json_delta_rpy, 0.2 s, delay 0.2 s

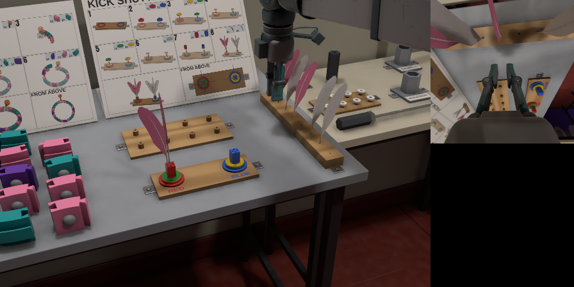R 814 163 98, 0 1 -100, -100 6 0, 17. Base. Camera -84 603 585, 81 -26 -53, -33 -94 -3

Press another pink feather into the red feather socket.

{"arm": {"position": {"x": 0.0, "y": -14.5, "z": -1.6}}}
